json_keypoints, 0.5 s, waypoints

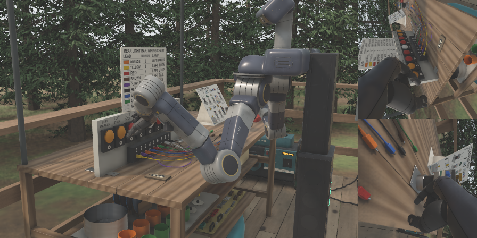R 357 -730 91, -14 -57 -81, 97 -25 1, 13, tips 15 27 125, 15 66 126, 6 44 74, -10 40 66, -22 39 59. L 401 443 285, 71 0 -71, 1 100 0, 13, tips 15 -27 124, 15 -67 126, 6 -44 74, -10 -41 66, -21 -39 59. Base. Camera -228 1334 556, 45 -87 -20, -89 -46 0
{"right": {"points": [373.6, -661.4, 187.5, 340.7, -726.0, 90.5, 372.7, -734.2, 90.7], "thumb": [14.9, 26.9, 124.7], "index": [15.3, 66.2, 125.5], "middle": [6.3, 43.7, 74.2], "ring": [-9.7, 40.4, 65.8], "little": [-21.7, 39.1, 59.5]}, "left": {"points": [316.6, 443.2, 370.3, 401.5, 459.1, 285.4, 401.3, 426.2, 285.4], "thumb": [15.3, -27.4, 124.5], "index": [14.9, -66.9, 125.8], "middle": [6.2, -43.6, 74.2], "ring": [-9.7, -40.7, 65.6], "little": [-21.5, -38.8, 59.4]}, "base": [0.0, 0.0, 0.000]}

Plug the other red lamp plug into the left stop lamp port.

{"right": {"points": [373.6, -662.9, 186.7, 340.6, -727.2, 89.5, 372.7, -735.3, 89.6], "thumb": [15.4, 27.1, 125.0], "index": [15.2, 66.7, 125.6], "middle": [6.3, 43.6, 74.0], "ring": [-9.8, 40.9, 65.6], "little": [-21.4, 38.4, 59.2]}, "left": {"points": [316.6, 441.5, 370.9, 401.5, 457.7, 286.0, 401.3, 424.9, 286.0], "thumb": [14.9, -27.0, 124.0], "index": [14.6, -66.8, 125.8], "middle": [6.1, -43.7, 74.2], "ring": [-9.7, -40.6, 65.0], "little": [-20.8, -38.2, 58.5]}, "base": [0.0, 68.5, 0.000]}
